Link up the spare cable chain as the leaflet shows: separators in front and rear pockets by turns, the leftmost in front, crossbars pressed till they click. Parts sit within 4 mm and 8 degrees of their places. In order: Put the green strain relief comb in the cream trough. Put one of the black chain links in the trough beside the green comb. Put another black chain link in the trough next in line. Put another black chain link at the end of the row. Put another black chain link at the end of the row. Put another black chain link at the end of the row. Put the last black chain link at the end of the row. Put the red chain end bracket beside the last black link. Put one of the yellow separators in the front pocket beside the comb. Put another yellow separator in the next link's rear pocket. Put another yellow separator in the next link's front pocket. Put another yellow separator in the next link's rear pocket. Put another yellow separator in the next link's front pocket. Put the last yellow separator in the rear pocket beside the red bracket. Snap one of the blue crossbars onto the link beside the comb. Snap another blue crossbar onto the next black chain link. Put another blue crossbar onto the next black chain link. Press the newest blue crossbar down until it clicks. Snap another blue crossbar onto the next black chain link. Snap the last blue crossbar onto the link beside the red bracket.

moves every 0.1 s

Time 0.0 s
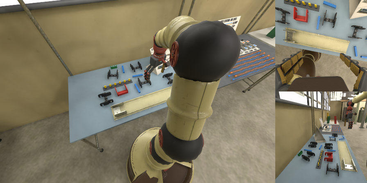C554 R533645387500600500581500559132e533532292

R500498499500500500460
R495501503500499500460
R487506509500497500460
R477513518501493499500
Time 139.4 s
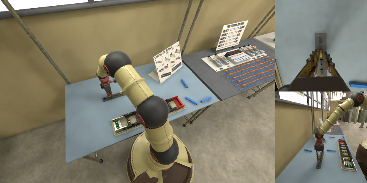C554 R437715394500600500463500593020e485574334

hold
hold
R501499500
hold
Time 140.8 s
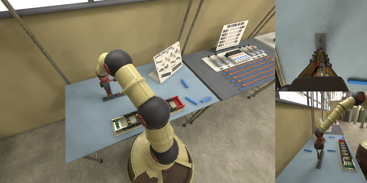C554 R438709394500600500464500593005e486571332

R525456485499499500500
R541463476
R555477468
R562490464
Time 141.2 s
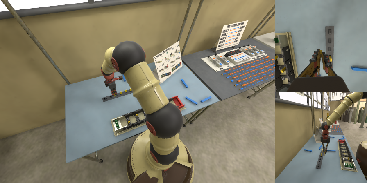C554 R451697386499600500463499593005e497558322

R563496463
R562499463
R562499462
R563499462
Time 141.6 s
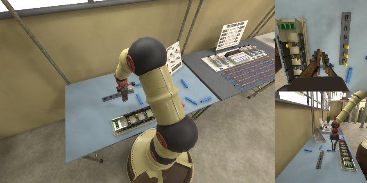C554 R478696370499600500463500593005e511549311

R564499462
R564499462
R563500462
R561503463
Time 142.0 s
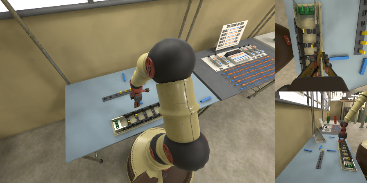C554 R503697356499600500463499593005e523543299

R558508464
R548516470
R537523477
R522525487
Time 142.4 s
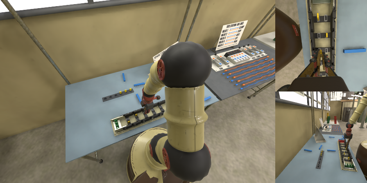C553 R519702346499600500463500593005e529543296

R510522495500499499500
R503513499
hold
hold
